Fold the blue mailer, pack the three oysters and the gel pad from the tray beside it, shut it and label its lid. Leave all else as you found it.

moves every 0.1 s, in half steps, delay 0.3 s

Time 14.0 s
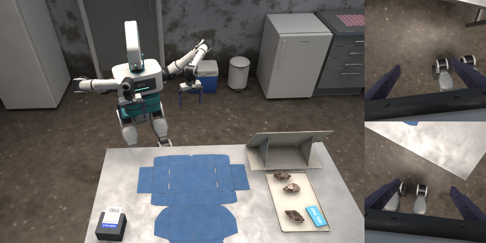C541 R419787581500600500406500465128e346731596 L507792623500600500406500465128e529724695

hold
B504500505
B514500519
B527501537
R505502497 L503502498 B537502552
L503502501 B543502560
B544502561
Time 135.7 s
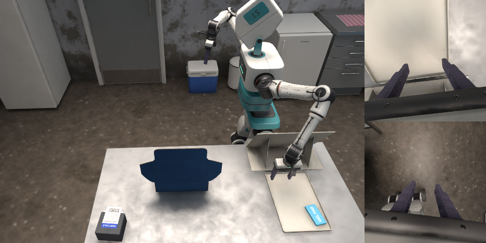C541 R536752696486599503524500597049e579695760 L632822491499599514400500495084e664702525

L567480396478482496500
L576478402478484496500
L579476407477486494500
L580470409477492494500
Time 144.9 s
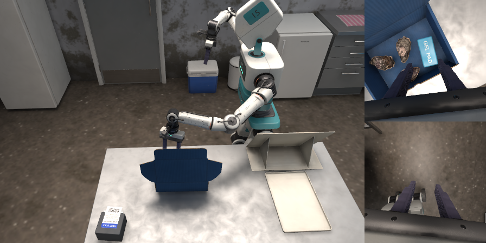C541 R536752696486599503524500597049e579695760 L482800522491598481407499538063e560748523

L574438573502536496500e531460467
L575436575504536495496e527442469
L577436573504534495500e525440473
L575438575505534497500e518442483
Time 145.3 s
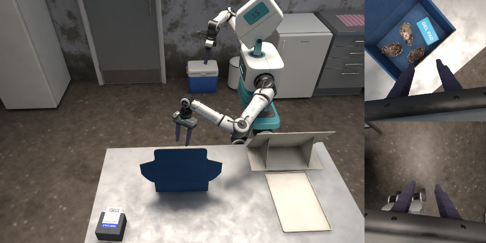C541 R536752696486599503524500597049e579695760 L500784539488598485423500563052e569743514

Re501498502 L575438575504536495500e512444489
Re500498500 L575438575504536495500e507446495
L575438575504534495500e503442501
L575436575504534495500e499438506
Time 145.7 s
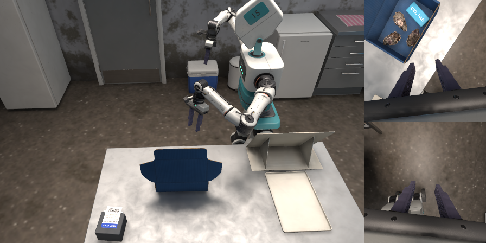C541 R536752696486599503524500597049e579695760 L517770555486598489442500581051e574730510

L575434577502536496500e493436512
L574436576502536496500e492432517
L552456554502526496500e493452515
L521482524e497480507
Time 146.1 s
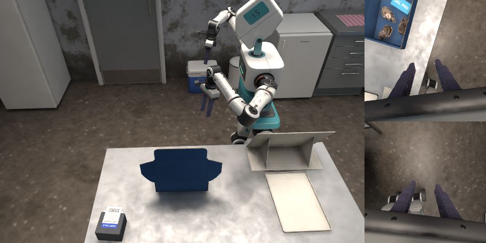C541 R536752696486599503524500597049e579695760 L533756571485599494465501594051e574717511

hold
hold
hold
L501498502
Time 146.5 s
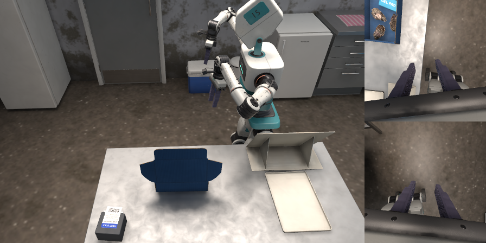C541 R536752696486599503524500597049e579695760 L538752576486599495472500596051e573711513

B501500500
B505500500
B513500500
B521500500
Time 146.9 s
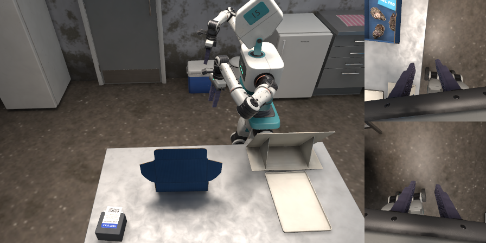C541 R536752696486599503524500597049e579695760 L538752576486599496472500596051e573710513

B529500500
B536500500
B543500500
B550500500
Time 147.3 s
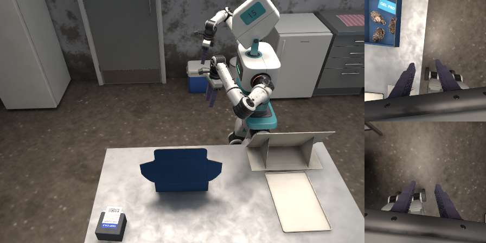C541 R525752696486599503524500597049e571695760 L528752576486599496472500596051e565710513

B555500499
B559500499
B563500500
B567500500
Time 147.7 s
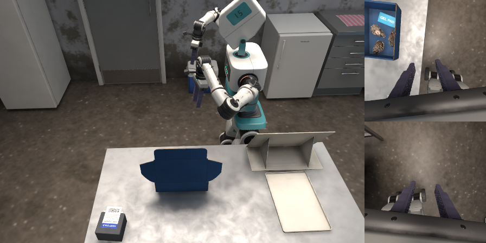C541 R506752696486599503524500597049e549695760 L508752575486599496472500596051e543710512

B569500500
B570500500
B570500500
L500500500 B570500499
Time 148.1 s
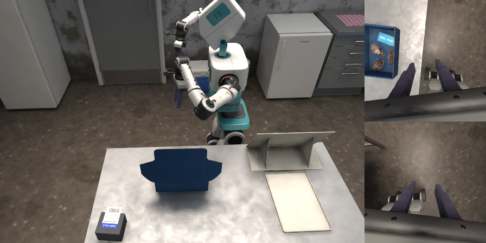C541 R477752695486599503524500597049e521695759 L479752575486599496473500596051e514710512

B568500499
B566500500
B562500500
B558500500
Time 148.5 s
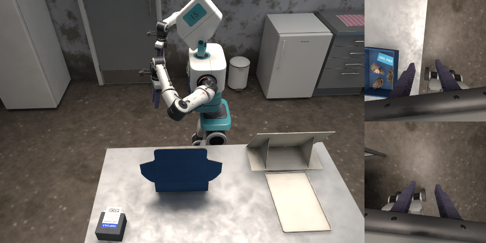C541 R446752695486599503524500597049e490695759 L448752575486599496473500596051e483710511

B554500500
B548500500
B542500500
B535500500
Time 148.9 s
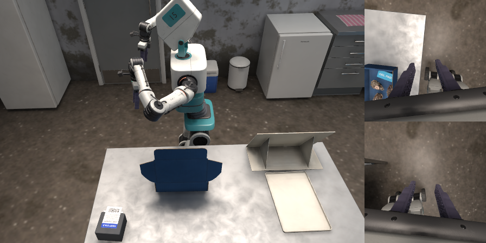C541 R418752694486599503524500597049e464695758 L419752574487599496473500596051e457710511

B528500500
B520500499
B512500500
hold
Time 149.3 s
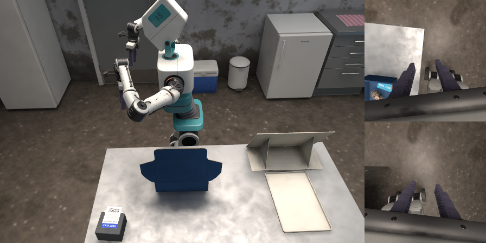C541 R404752694486599503524500597049e448695758 L406752574487599496473500596051e441710511

B500500504
B499500510
B500500517
B500500524
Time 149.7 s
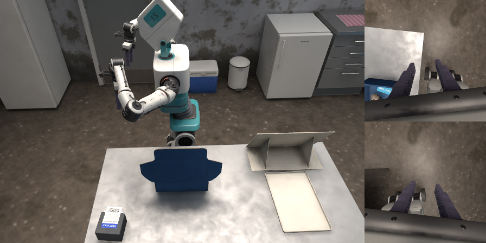C541 R401752694486599503524500597049e444695758 L403752574487599496472500596051e438710510

R499500498 B500500530
L502500499 B500500537
B501500543
B501500548
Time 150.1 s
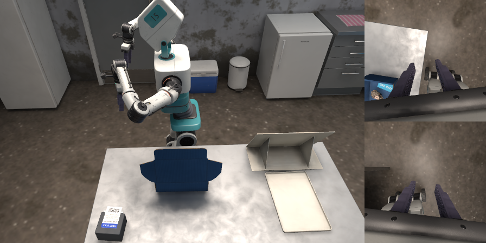C541 R397752687486599502517500599049e436695754 L408752568487599495466500594051e447710507

B500500553
L502500499 B500500559
B500500564
R499500498 B500500568
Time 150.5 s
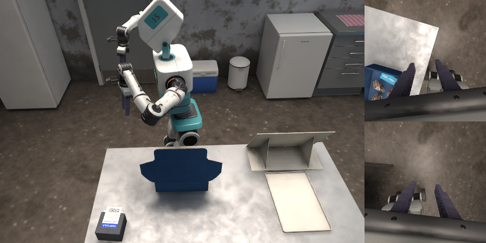C541 R391752673486599500503500600049e419695745 L418752557488599493453500588051e466710502

B500500571
B500500575
B500500578
B500500580
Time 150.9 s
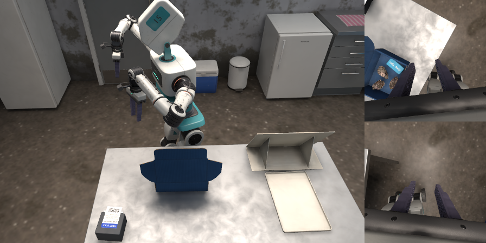C541 R385752652486599497482500598049e398695728 L436752544489599491436500576051e494711500

B500500581
B500500583
B500500584
L502500499 B500500584
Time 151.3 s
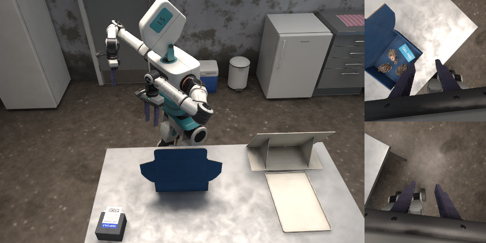C541 R384752626487599494459500591049e378695704 L460752533492599488419500559051e527711506

B500500583
B500500582
B500500580
B500500578
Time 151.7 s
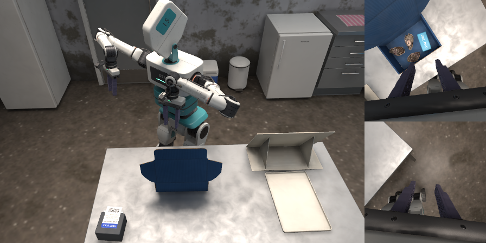C541 R390752600489599491437500578049e365695673 L487752529495599487407500536051e559711520

B500500576
B500500573
B500500569
B500500564
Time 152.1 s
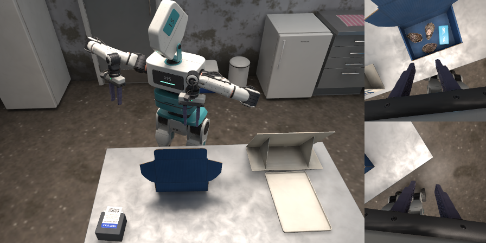C541 R401752577492599489420500560049e359695642 L513752532498599486401500513051e585711540

B500500560
B500500555
L497500499 B500500550
B500500544
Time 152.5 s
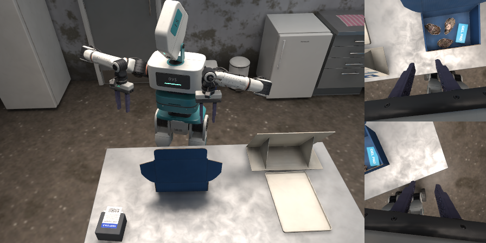C541 R416752559494599487409500541049e360695616 L535752539501599486400500490051e602711560

B500500538
B500500532
R498500501 B500500526
B500500519
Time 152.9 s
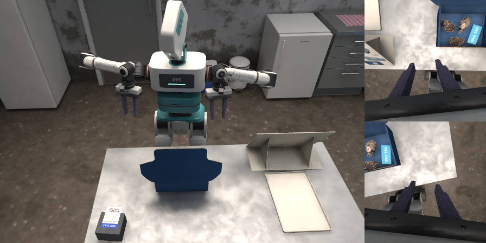C541 R427752550496599486404500529049e364695598 L547752546503599486403500478051e611711576

B500500512
R498500501 L499500498 B500500505
hold
hold
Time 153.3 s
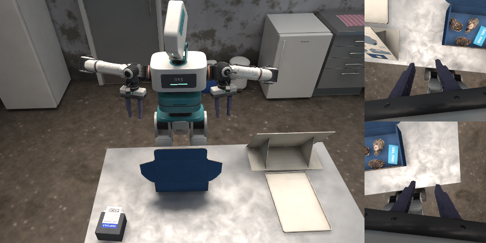C541 R431752547497599486403500524049e367695591 L551752549504599486404500473051e614711584

hold
hold
R502512474503520498500 L500514476494526499500
R504522449506540498500 L501526451492552498500
R505528436508548497500 L503532440490562500500
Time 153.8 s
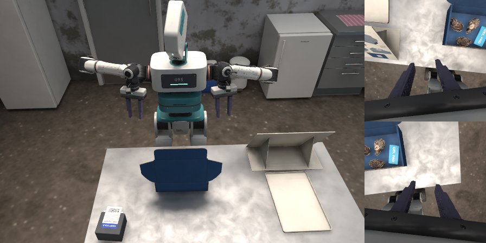C541 R431752547497599486403500524049e367695591 L551752549504599486404500473051e614711584

R506528438507548495500 L504532442488564501500
R505526441505546497500e530492462 L503530444487564502500
R504526439505546497500e531492464 L502528443488562503500
R504526439504548495500 L504530442491562504500
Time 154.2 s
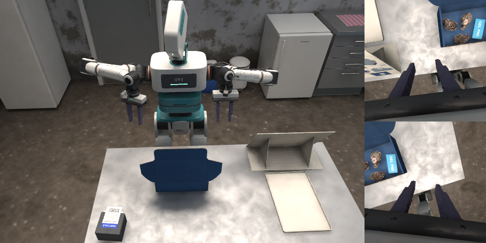C541 R432757537496600492414500551049e372694582 L551758539498598480400500509051e616717585

R506526438503548493500 L502530443491562504500
R504526439503546493500 L500530444490564507500
R505528441503546493500 L502530443490564507500
R505526441501546494500 L502530443491562508500e494516487
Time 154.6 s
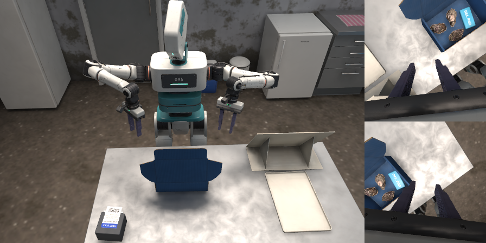C541 R433763522498600499441500581049e379693574 L552765525483596477419500559051e618723587

R504526439501546494500 L502530443492562510500e486514476
R503524437500542493500 L502532443494562509500e476518461
R505524436500538493500 L502530443494562509500e467516448
R504520432499532496500 L502526436496556508500
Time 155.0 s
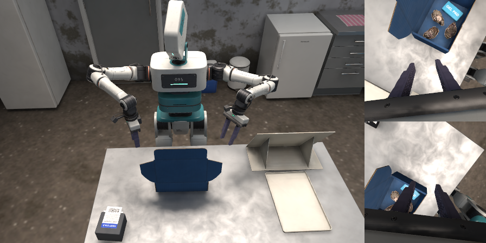C541 R434768510502600501468500595049e386696566 L552771514469593483450499586051e616727583

R504516427499524496500 L503524430497544507500
R504510427499512498500 L502518421498526504500
R500506430 L502510414
R500504437 L501504420
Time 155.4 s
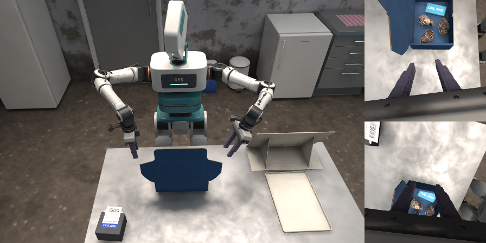C541 R435773496506600501495499600049e394701558 L553777500457590497491499600051e606730570

R500502464497500499500 L501500451
hold
L503498498
R500498500
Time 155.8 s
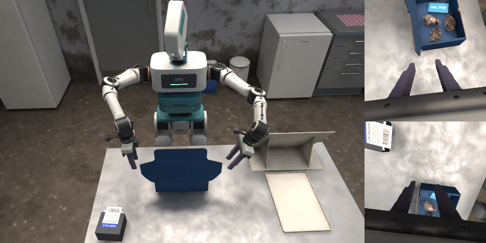C541 R435775481507600501498499600049e405706552 L553780484455589501499499600051e590729557

hold
R504506499500500500490 L494504499500500500488
R527522501e515500494 L471520500
R549536501500500500480 L451536499500500500478
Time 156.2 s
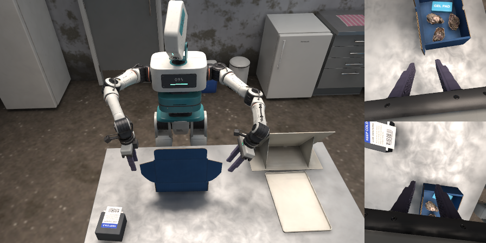C541 R435775481507600500498500600049e405706552 L553780483456590499499500600051e590729557

R553540500 L448542499
R542534501500500500461 L458534499500500500465
R523518501 L476516500
R507504500 L493504500e501494502
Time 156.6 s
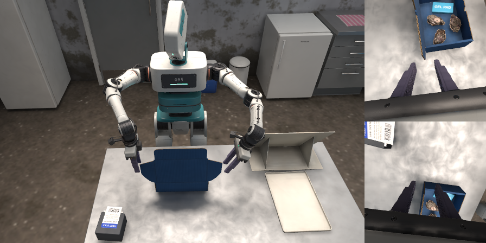C541 R442780481507600500498500600030e409708550 L546785483456590500499500600030e589733557

Le503492501
R504502502500502500500 L496502501498496501500
R504502509499516498500 L496502508497482499500
R504502517497532499500 L494502516497468499500
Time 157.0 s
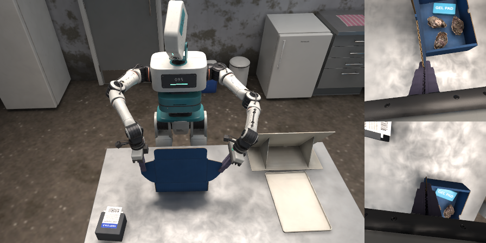C541 R446783481507600500499500600002e410709549 L542788483456590500499500600002e588732556

R507502524497546499500 L492502527496454501500
R510502529496556498500 L489502534496444501500
R515502533496564498500e477462520 L484504537497438502500
R517502532498566497500e485466517 L479504536495436503500
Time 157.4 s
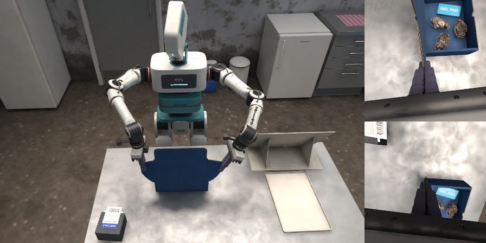C541 R446783484507600497515502599002e405706552 L542788486457590491481501598002e599734564

R520504530498566497500e485482513 L475504534495436503500
R524504527497566495500e490488510 L473504531496438505500
R524504525497564495500 L469504526496438505500
R526504521497564495500e505488504 L467504523496438505500
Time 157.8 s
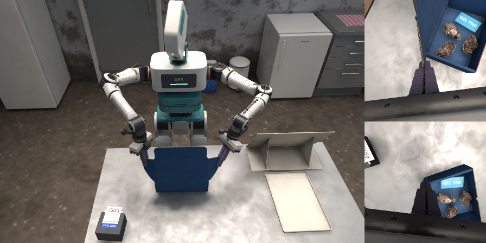C541 R449784491505599490563504578002e400699556 L538789494468588466433505575002e609732574

R527504518497564495500e507494500 L465504519497440507500
R527502515497560495500 L467504515497442507500
R525504512495556493500 L467504513496446505500
R522506511494548495500 L471506510493452505500
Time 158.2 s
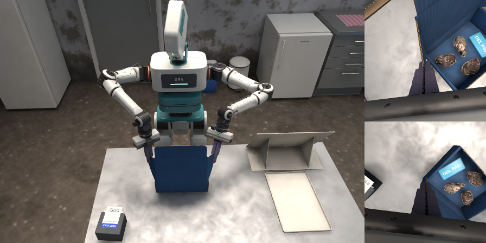C541 R454785496503599485589504544002e401697557 L533790499482586452409504541002e607732571

R516510516487536495500e502488506 L479512512486466505500
R509514520479522497500e485494510 L489518515481480504500
R503520525472510498500e476500511 L494524519472490502500
R499526527466504499500e475504510 L497528521468496500500
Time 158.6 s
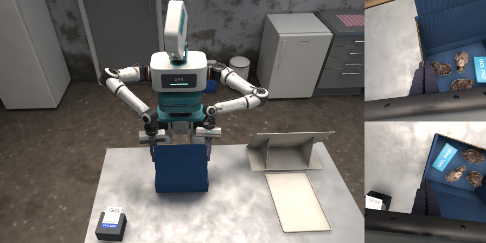C541 R459786499501598479600501507002e403693558 L526791502499583444400501503002e598735563

R499528530467500501500e479514502 L500532522466500499500
R499530527467500501500e482532491 L502532521467500498500
R501530523468500500500e486546483 L501532516467500498500
R502526518473500499500e492550481 L501528512472500498500
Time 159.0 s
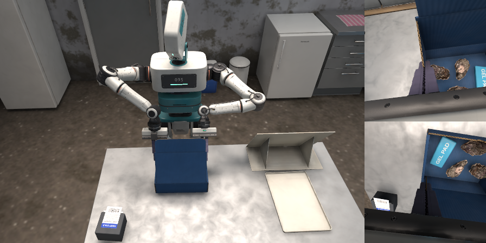C541 R459790504500590457600500500002e398694560 L525796506502567426400499497002e598744565

R501514509486500497500 L500516507484498499500
hold
R502498499502500499500
hold
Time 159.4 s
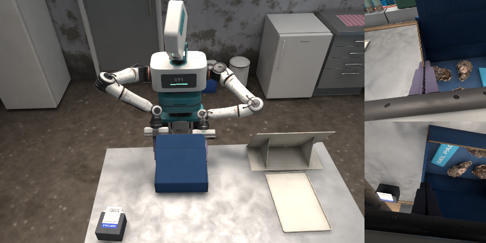C541 R459796509500577437600500500002e396703556 L525802509502548413400499497002e597752567

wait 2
R500500500500500500524
R501500497
R501494502
R500464529500502500500
R496430554
R463430549e447454553
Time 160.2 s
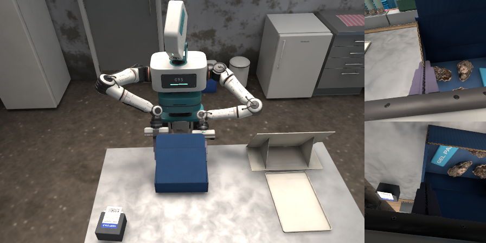C541 R460796509501578437600499500002e396703556 L525802510502549413400499497002e597752567

R435444530503498501511
R453440520513482501500e410490581
R490430521521464503512e425496575
R518422519525454505500
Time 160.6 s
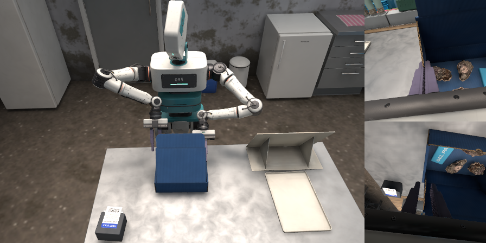C541 R455784518500577437600499500035e385695567 L525802510502548413400499497002e597752567

R528420517526448506512
R531426513526446509500
R531434510523446513510
R534444503522446514500
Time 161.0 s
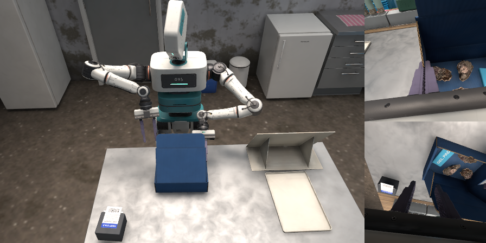C541 R453768522514586451596500527059e374693580 L525802510502548413400499497002e597752567

R535454495520444515509
R538466484517444515500
R539474476516444516500
R541484467512446518500 L502502499500500500500
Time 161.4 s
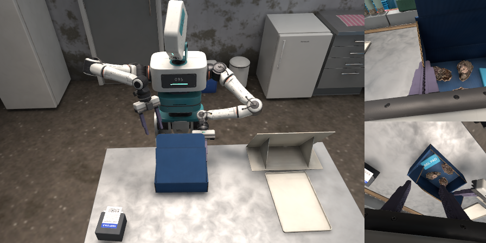C541 R461753523520595477574500567080e381690575 L525802510502548413400499497002e597752567

R544494458508446519500
R546506447505444518500
R547520441505444518500e610514452
R547548448502448518500
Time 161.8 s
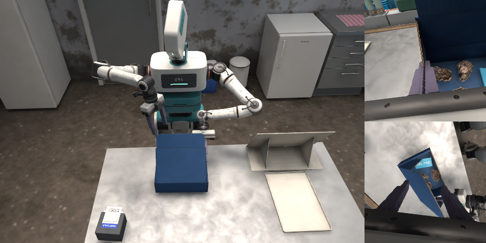C541 R470749517513599495541500591080e399689562 L525802510502548413400499497002e597752567

R543574461499456516500
R523572491498474508500
R505558518
R498558526 L499500498
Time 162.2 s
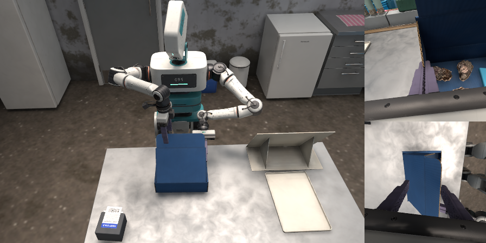C541 R479756507502600501507499600080e421695552 L525802510502548412400499498002e597752567

R496570519497500499497
R497574507
R497572495
R497562485497502499492
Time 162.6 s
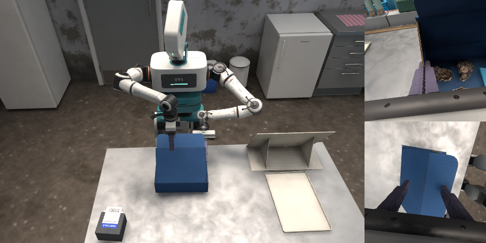C541 R482769511500600501499499600080e418699551 L525802510502548412400499497002e597753567

R496550481498502501481
R497536478
R495530479497500499497 L499498498500500500522
R496522483 L499498496
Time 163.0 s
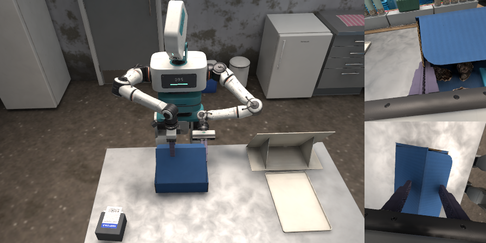C541 R482781510500600501499499600061e419705549 L525802509502548412400499497002e597752567

L499500496503502501500
L501504512512502499500
L498512533522500500524
R496508498500502500500 L499516542527500501500
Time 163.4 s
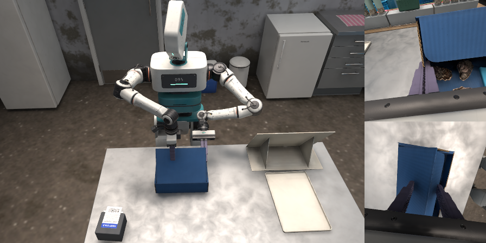C541 R482785507500600500498500600057e420707548 L525802509502549413400499497002e597752567

L505514540529500500503
L535502527529500500500
L564492512527500501503e564448544
L579486506527500501500e571440558
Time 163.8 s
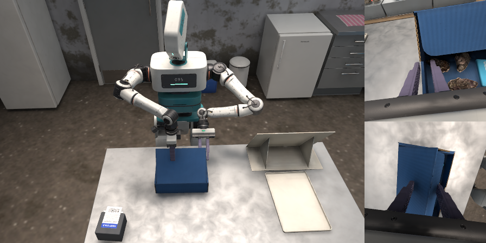C541 R482785507500600500498500600057e420707548 L525804516501562421400499498029e599750567

L574484505527500501500e559448559
L546490503517500500500
hold
hold
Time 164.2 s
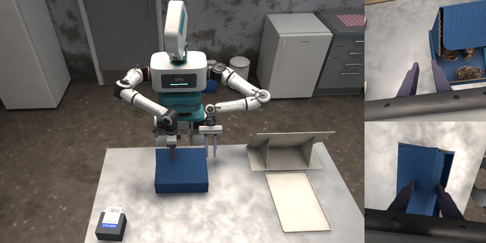C541 R482785507500600500498500600057e420707548 L540802519501578438400499498032e612739579

hold
hold
hold
R496516501488502501500e487486506 L519504535520492501509
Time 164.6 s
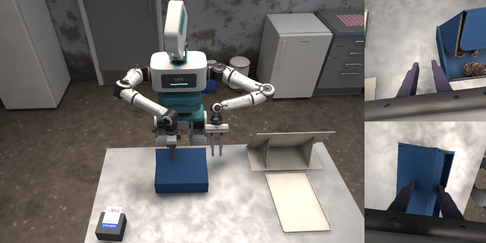C541 R482785507500600500498500600057e420707548 L542801520501580440400499498032e614738580

R495528506476500500500 L534504571540484502517
R494536516467500501500 L535492587546480503500
R495540521464502500500 L528482590545478506518
R496544522464502500500 L520474590544476508500
